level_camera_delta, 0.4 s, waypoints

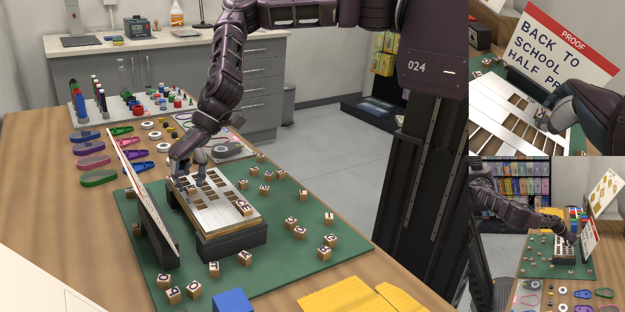R -91 399 642, 7 99 -15, -90 -1 -44, 14, tips 13 20 104, 13 58 105, 6 37 61, -8 34 55, -18 33 49. Base. Camera 491, 0 46 89, 100 0 0

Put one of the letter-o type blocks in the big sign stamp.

R540477488503490501499t500500500i500500500m500500501r500500500l500500500 B500500500
